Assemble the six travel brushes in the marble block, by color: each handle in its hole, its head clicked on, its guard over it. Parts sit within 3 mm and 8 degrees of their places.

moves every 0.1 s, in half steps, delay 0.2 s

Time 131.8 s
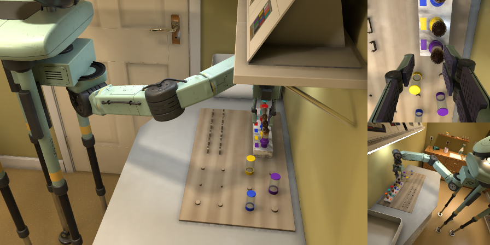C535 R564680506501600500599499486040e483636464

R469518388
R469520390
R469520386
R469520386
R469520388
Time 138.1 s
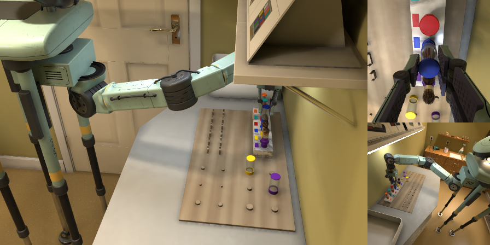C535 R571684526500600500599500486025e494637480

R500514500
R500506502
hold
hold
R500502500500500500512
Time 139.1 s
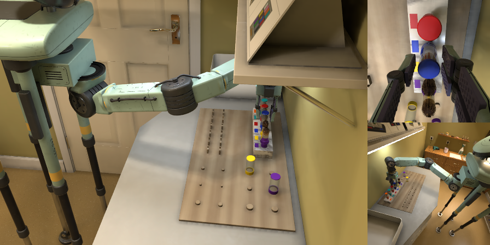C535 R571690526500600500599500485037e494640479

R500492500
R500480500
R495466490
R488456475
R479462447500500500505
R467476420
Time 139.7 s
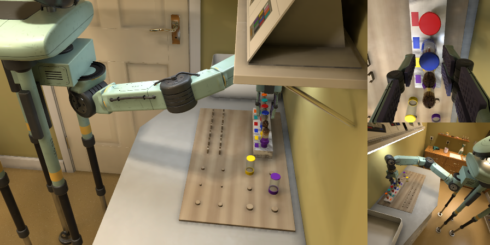C535 R570685525500600500599500486037e494638479

R460492400
R455504391
R455516393
R456528395
R460540404
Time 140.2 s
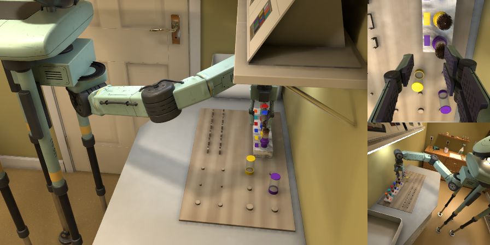C535 R561681501501600500599499486042e482635463

R467548418
R476546441
R486536467
R493522484
R498508496
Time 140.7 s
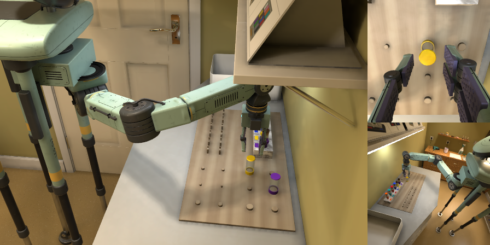C535 R552692480501600500599500486042e468640448

hold
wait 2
R500510500
R502522500
R502536500
R500542500
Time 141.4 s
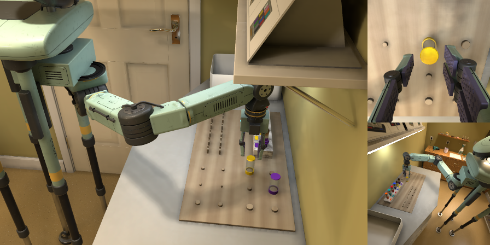C535 R551694479500600500599500486042e467642447

R498534500
R500522500
hold
hold
hold
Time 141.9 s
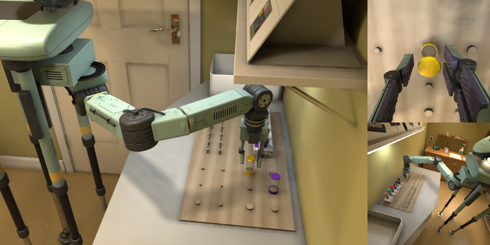C535 R551703479500600500599500486042e467646446

R500500500500500500477
hold
hold
hold
hold
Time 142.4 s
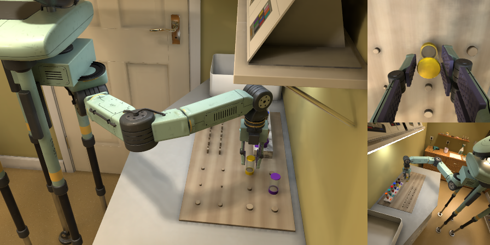C535 R552703479500600500599500486031e467646446

hold
hold
hold
R500494498
R500482500
R500464500
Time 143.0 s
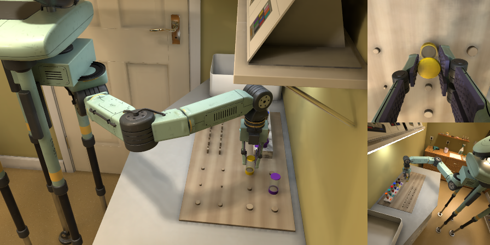C535 R551703479500600500599500486027e467646446

R500442500
R502424504
R505414512
R514412527
R521416543
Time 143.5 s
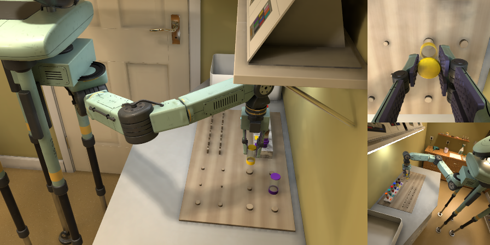C535 R552689479500600500599500486027e467641447

R530432558
R537454574
R543476586
R548492597
R546502591
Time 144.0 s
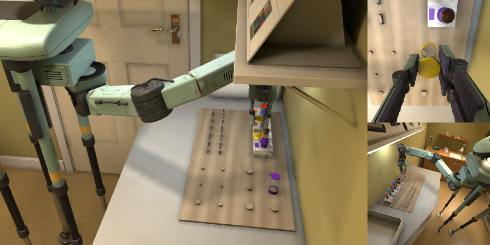C535 R559671494500600500599500486027e476631459

R539508578
R527510554
R516510533500500500500
R507506514
R502502506
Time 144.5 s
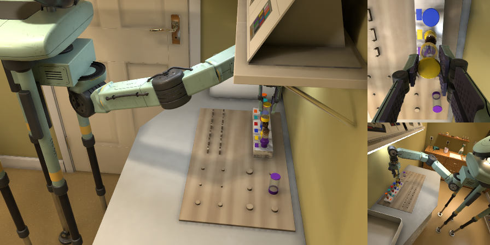C535 R569672514500600500599500486027e489632475

hold
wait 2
R500506498
R500514498500500498500
R500528500
R500540500
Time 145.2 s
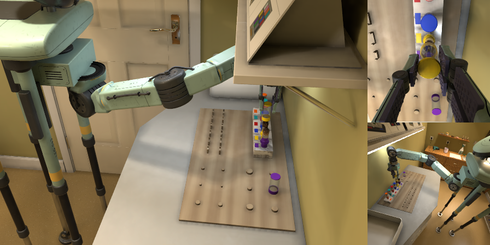C535 R569673515500600500599500486027e490632476

R500546500
R500548500
R500542500
R500532500
R500522500
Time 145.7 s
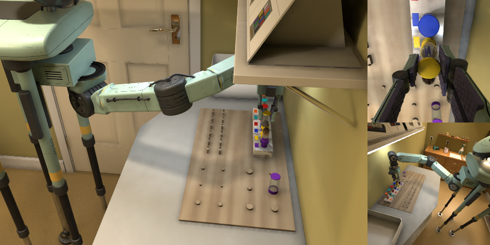C535 R569682515500600500599500486027e490637473

R500516500
hold
hold
R500502500500500500512
hold
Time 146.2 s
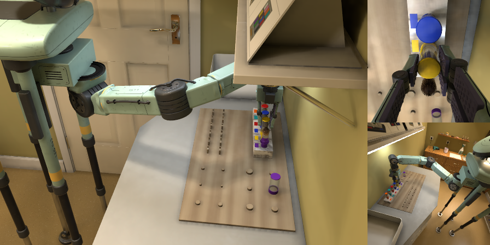C535 R569689515500600500599500486027e490639472

hold
hold
R500498500
R500488500
R500476496
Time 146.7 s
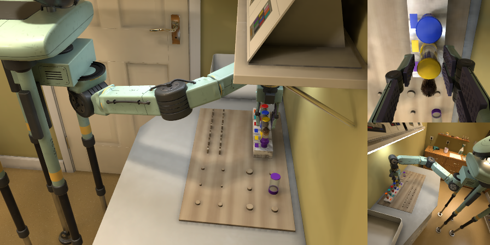C535 R569689515500600500599500486039e490639472

R499466484
R498464468500500500505
R498478440
R497496414
R496510396
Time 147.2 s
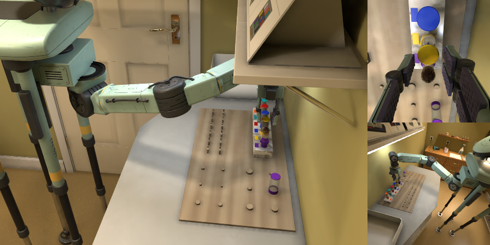C535 R569683512501600500599499486041e489637472

R496516394
R497518390
R497520386
R495518390
R495520392
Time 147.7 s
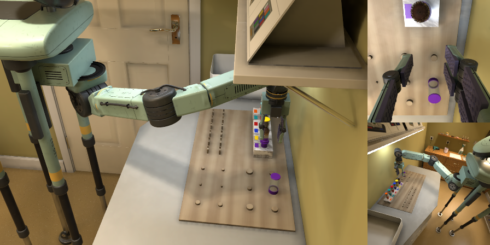C535 R568684488501600500599499486044e482638461

R497522410
R497528424
R499526452
R499520478
R500510494
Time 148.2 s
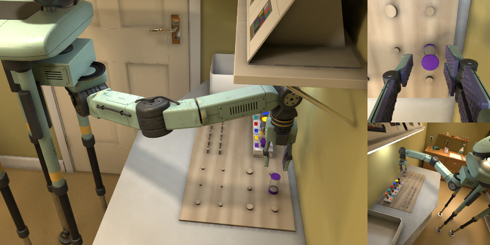C535 R567691459500600500599500486044e478643455

hold
hold
R500510500
R500522500
R500536498
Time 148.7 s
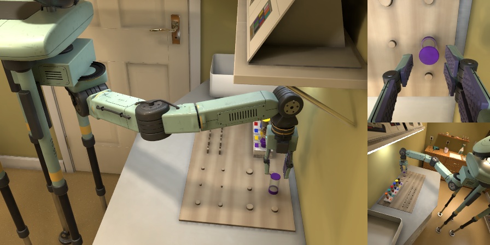C535 R567694457501600500599499486044e477644455

R502542500
R500534500
R500520502500500500476
R500508500
hold
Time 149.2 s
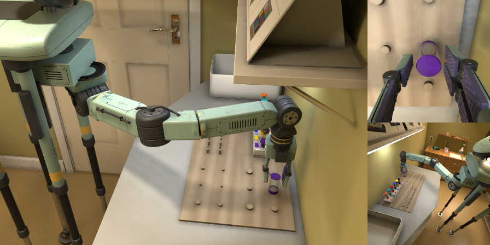C535 R567702456500600500599500486044e477648453

hold
hold
hold
R500498500
R500486500
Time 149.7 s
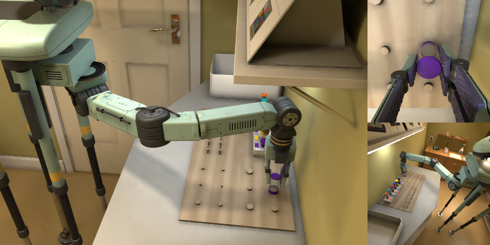C535 R567703456500600500599500486029e477648453

R500470500
R500446500
R500426504
R499410514500500502500
R500406526
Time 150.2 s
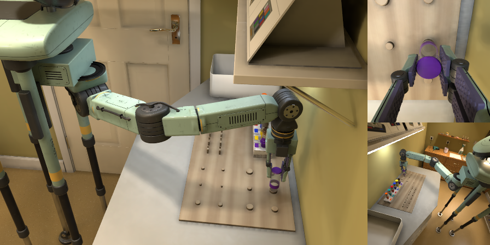C535 R567694456501600500599499486029e477645454

R501412548
R500426568
R502450592
R500474606
R501492618
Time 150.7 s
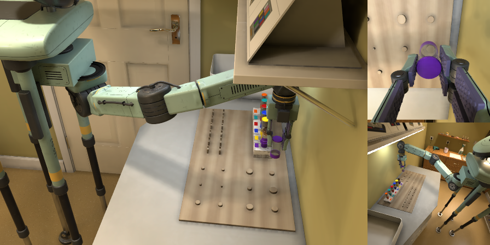C535 R567672469500600500599500486029e480634461

R501500616
R502504604
R501508588
R499510556
R500510532
